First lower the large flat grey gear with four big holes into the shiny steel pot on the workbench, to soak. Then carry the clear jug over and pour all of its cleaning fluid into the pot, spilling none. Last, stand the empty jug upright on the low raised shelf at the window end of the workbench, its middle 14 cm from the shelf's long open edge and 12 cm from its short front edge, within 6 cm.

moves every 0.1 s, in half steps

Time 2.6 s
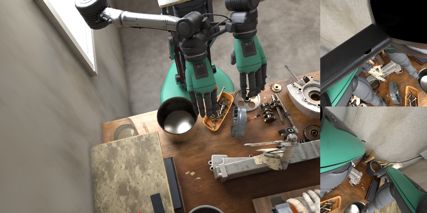C564 R509674340500600500519500402096t515488623i521606624m504606625r487607622l472604602e429639404 L535670350500600500481500598096t515512623i521394624m504394625r487393622l472396602e587654429

Lm500501500r500501500
L510506509500498500500t500494501i500506501m500506500r500506500l500504502
L528514521500496500500t500489501i500511501m500512500r500512500l500509504
L547528535500490500500t500489501i500512501m500512500r500512500
L561542544500486500500t500488500i500512500m500512500r500512500l500504502
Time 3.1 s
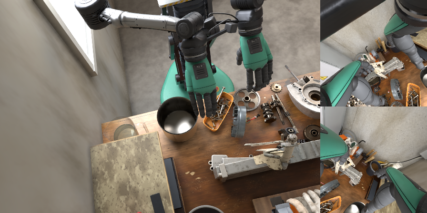C564 R508674340500600500519500402096t515488623i521606624m504606625r487607622l472604602e429639404 L541674355500600500476500597079t515501624i521407626m504406625r488406622l472404606e592657432

L559562545500480500500t500488500i500511500m500512500r500512500l501506503
R501498502 L547578537500472500500t500488500i500511500m500512500r500512500l501510503
L531592524502468499500t500498500i500501500m500503500r500506500l500510502
L519598516502466499500t500489500i500505500m500502500r500505500l500509501e505536517
L516600513502464499500t500499500i500503500m500503500l500502500e500536515
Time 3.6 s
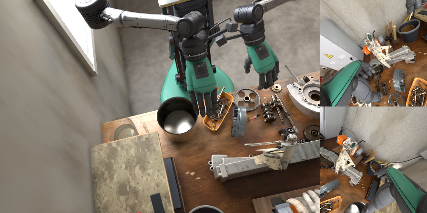C564 R509673340500600500519500402096t515488623i521606624m504606625r487607622l472604602e429639404 L552697363500600500450500587053t515486625i521418626m504417625r488419622l473417609e600668441

L519598514500464500500t500497500i500505500m500505500r500504500l500504500e494538513
L519598514500464500500t500499500i500501500m500501500r500502500e490540513
L519600514500464500500t501483498i500508499m500503499l500503500e486542512
L517598515500464500500t500499500i500502500m500502500e483540511
L517598515500464500500t500493499i500505500m500504500e480540510
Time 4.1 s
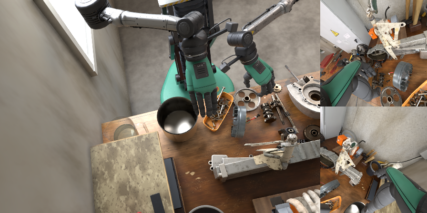C564 R509673340500600500519500402096t515488623i521606624m504606625r487607622l472604602e429639404 L557723366500600500424500566040t515479624i521425625m504422625r488422622l473420609e598678444

L512590519500464500500t499507500i500498500m500501500e478538509
L507578527500464500500i500498500e480534510
L501562540500464500500m500499500
L496550549500464500500
L492550549500466500500
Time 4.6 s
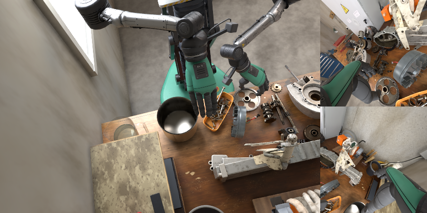C564 R509674340500600500519500402096t515488623i521606624m504606625r487607622l472604602e429639404 L558741375500600500408500540046t515484624i521423625m504423625r488422622l473420609e593688447

L491560542502470499500
L494568528502480499500
L497572508500490500500
L500566496
L501554491e481508497
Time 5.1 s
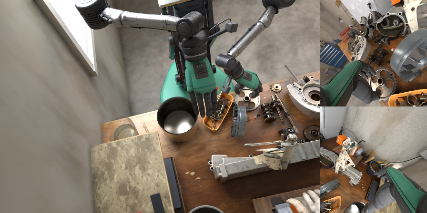C564 R509674340500600500519500402096t515488623i521606624m504606625r487607622l472604602e429639404 L557760380500600500403500525046t515484624i521423625m504423625r488422622l473420609e586695450

L501534493e490502496
hold
hold
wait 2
L500500500
L504504499
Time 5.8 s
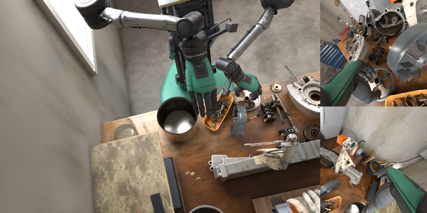C564 R509673340500600500519500402096t515488623i521606624m504606625r487607622l472604602e429639404 L557763379500600500403500525046t515484624i521423625m504423625r488422622l473420609e585695450

L506508498
L506508498
L504508499
L504508499499498498500
L504508500
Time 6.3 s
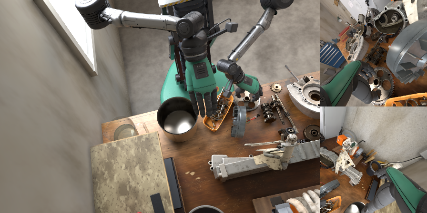C564 R509673340500600500519500402096t515488623i521606624m504606625r487607622l472604602e429639404 L558765379500600500403500525046t515484624i521423625m504423625r488422622l473420609e584696450

L504508499
L502508499
L500510500
L500510500
L500510500
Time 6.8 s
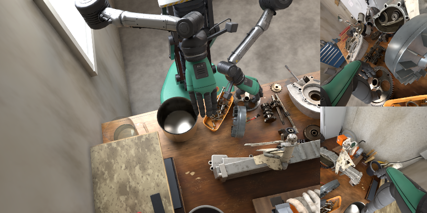C564 R509673340500600500519500402096t515488623i521606624m504606625r487607622l472604602e429639404 L559767378501600500403501524046t515484624i521423625m504423625r488422622l473420609e584696450

L498510501
L498510501
L500500500t501500501
hold
hold
